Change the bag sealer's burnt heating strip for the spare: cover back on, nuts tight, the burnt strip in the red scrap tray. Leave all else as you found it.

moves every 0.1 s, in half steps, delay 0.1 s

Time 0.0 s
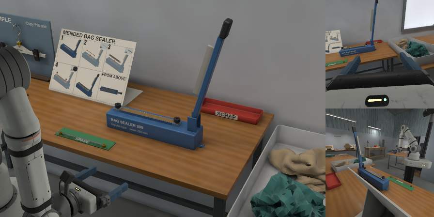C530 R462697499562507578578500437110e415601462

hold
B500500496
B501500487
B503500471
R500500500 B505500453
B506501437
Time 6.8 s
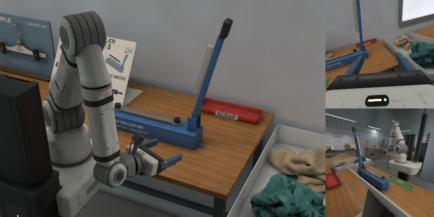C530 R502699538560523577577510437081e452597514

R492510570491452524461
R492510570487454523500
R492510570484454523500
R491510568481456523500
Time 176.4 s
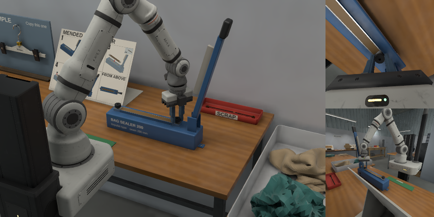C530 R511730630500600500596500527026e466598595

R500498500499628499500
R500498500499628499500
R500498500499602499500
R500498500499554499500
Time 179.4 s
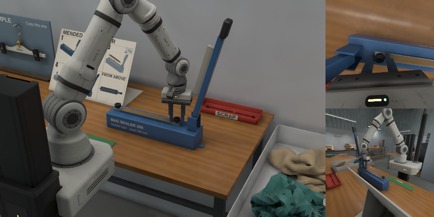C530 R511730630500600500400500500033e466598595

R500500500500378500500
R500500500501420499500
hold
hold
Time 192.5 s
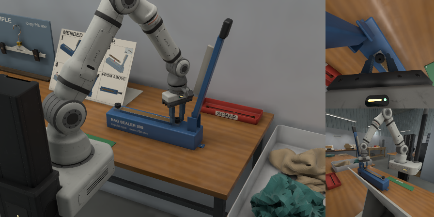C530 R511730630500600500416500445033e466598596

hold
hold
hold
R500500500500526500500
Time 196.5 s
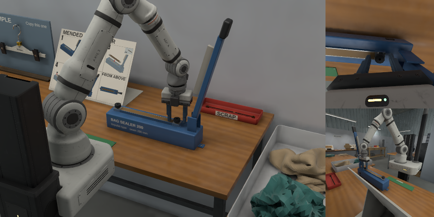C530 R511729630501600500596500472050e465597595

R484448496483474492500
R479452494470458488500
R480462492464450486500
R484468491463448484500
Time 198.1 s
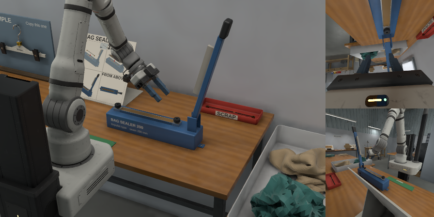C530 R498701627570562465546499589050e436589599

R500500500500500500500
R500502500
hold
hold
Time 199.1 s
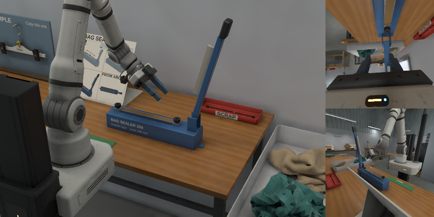C530 R498701627570562465545500590050e436589599

done
